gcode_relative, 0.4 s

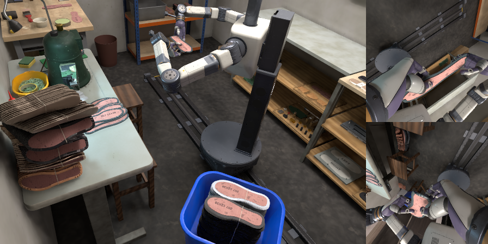R 510 -47 922, -49 87 0, 6 3 -100, 26, tips 15 27 125, 21 67 126, 4 67 125, -12 70 121, -27 73 110. L 444 55 919, -38 -92 -1, -17 6 98, 0, tips 15 -37 124, 21 -52 126, 3 -49 125, -13 -47 122, -27 -49 109. Base. Camera -266 1539 1706, 30 -70 -65, -89 -45 6

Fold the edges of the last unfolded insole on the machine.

T1 G91 G1 X-0.7 Y1.4 Z-0.1 A0.0 B0.0 C0.0 S9.6
T1 M100 (thumb) 0.1 6.1 0.1
T1 M100 (index) 0.0 -7.8 0.1
T1 M100 (middle) 0.0 -6.4 0.0
T1 M100 (ring) 0.0 -5.2 0.0
T1 M100 (little) -0.1 -6.4 0.0
